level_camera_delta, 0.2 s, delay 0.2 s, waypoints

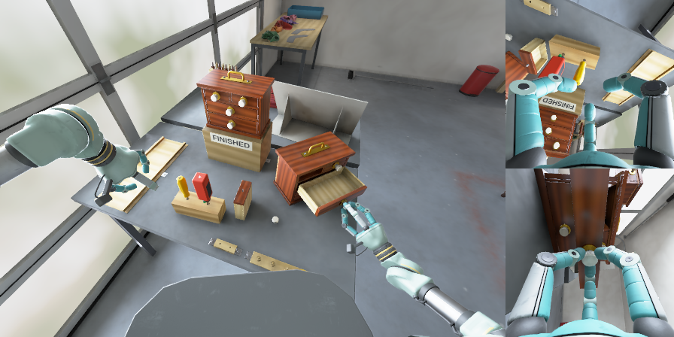R 332 618 386, -43 -6 90, 46 -88 15, 17, tips 0 -16 145, 13 8 146, -15 9 146. L -301 443 361, 12 95 29, -85 25 -46, 43, tips 0 30 132, 26 -14 132, -25 -15 132. Base. Head -4 47. Camera 1509, 0 73 68, 100 0 0

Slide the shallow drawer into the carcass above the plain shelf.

R493499514500500500508t500526484i464480468m538481468 L499500500500500500499t500500500i500500500m500500500 B500500500 E496500
